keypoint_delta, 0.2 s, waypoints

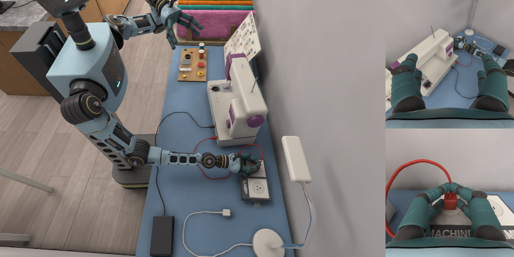R 272 789 306, 99 13 -6, -6 -4 -100, 0, tips 18 -3 130, 19 6 131, -19 18 131, -19 -16 131. L -33 419 708, 59 50 -63, -74 2 -68, 112, tips 19 66 131, 19 -66 131, -19 -66 131, -19 66 131. Base. Camera 867, -2 84 54, 100 2 0

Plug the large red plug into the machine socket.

R498500499503498530500496473t500472501i500524500m500513500r500485500 L499500501500500499500499499 B501500500
